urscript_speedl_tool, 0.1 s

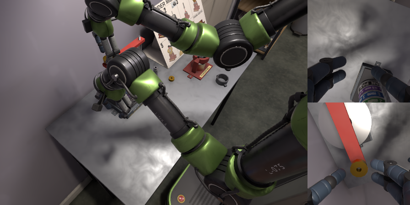R -142 454 500, 0 100 0, 59 0 -81, 37, tips 0 -28 145, 12 26 146, -12 26 147. L -114 563 359, 0 100 0, -90 0 43, 37, tips 0 27 145, 12 -27 146, -12 -27 147. Base. Camera 785, 2 82 57, 100 -2 0

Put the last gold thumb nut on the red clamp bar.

speedl(in_tool([0.154, 0.063, -0.041, 0.00, 0.00, 0.00]), a=5) # right
rq_move(181) # right
set_thumb([0.000, 0.000, 0.000]) # right
set_index([0.000, 0.000, 0.000]) # right
set_middle([0.000, 0.000, 0.000]) # right
speedl(in_tool([0.000, 0.000, 0.000, 0.00, 0.00, 0.00]), a=5) # left
rq_move(180) # left
set_thumb([0.000, 0.000, 0.000]) # left
set_index([0.000, 0.000, 0.000]) # left
set_middle([0.000, 0.000, 0.000]) # left
set_base([0.000, 0.000, 0.00])
